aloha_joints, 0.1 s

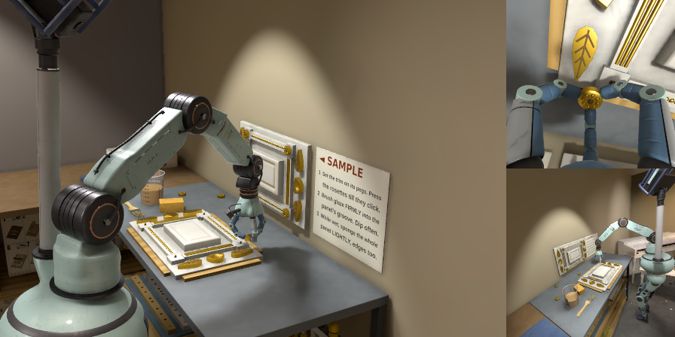R joints -25 51 78 -5 47 -49, 547 256 54, 3 -2 -100, 22 98 -1, 30, tips 0 -24 132, 20 11 132, -20 11 132. Torso joints 316. Base. Camera -225 -1157 755, 46 84 -27, 88 -48 1
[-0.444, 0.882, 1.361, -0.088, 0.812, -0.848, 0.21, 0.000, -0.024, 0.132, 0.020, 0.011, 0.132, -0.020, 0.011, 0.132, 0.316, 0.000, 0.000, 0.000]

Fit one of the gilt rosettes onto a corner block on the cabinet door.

[-0.490, 0.875, 1.379, -0.098, 0.805, -0.764, 0.11, 0.000, -0.022, 0.132, 0.017, 0.009, 0.131, -0.017, 0.009, 0.130, 0.316, 0.000, 0.000, 0.000]
